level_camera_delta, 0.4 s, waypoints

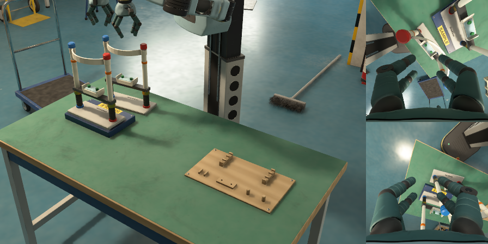R -379 698 2020, 0 100 0, 98 0 -22, 42, tips 18 -29 131, 19 29 131, -19 29 131, -19 -29 131. L -238 684 1837, 0 100 0, -92 0 -38, 42, tips 19 29 131, 19 -29 131, -19 -28 131, -19 28 131. Base. Camera 1787, 0 52 85, 100 0 0

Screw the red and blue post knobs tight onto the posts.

R526492443499413500501i500501500m500500500r500500500 L525499484500417499501i500500500m500500500r500500500
